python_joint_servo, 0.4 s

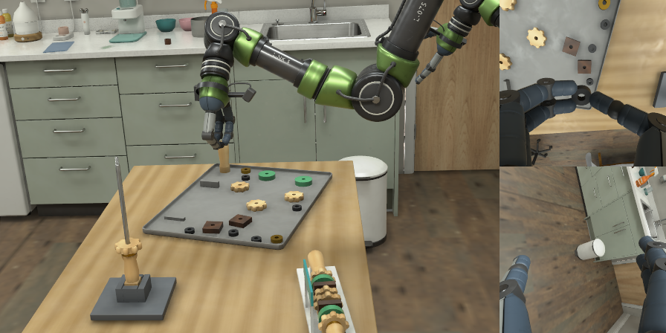R joints 6 -15 135 19 -97 30, 496 -230 240, 83 -12 -54, 38 -58 72, 126, tips 0 -75 146, 12 74 147, -12 74 147. L joints 35 18 99 -42 -109 -109, 430 552 196, 1 0 -100, -55 83 -1, 13, tips 0 16 129, 12 -15 130, -12 -14 131. Torso joints 753. Base. Camera -695 1393 675, 72 -59 -35, -65 -76 -6
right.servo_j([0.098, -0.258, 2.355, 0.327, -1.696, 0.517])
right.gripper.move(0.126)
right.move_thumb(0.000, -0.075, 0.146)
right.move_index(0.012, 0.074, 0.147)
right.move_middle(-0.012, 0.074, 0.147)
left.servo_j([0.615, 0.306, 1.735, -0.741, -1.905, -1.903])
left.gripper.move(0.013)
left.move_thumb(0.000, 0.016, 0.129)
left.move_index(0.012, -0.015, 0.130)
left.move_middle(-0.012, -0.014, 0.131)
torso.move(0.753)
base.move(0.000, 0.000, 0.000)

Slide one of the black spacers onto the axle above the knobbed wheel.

left.servo_j([0.796, 0.452, 1.672, -0.733, -1.901, -2.036])
left.gripper.move(0.000)
left.move_thumb(0.000, 0.014, 0.128)
left.move_index(0.012, -0.013, 0.129)
left.move_middle(-0.012, -0.012, 0.130)
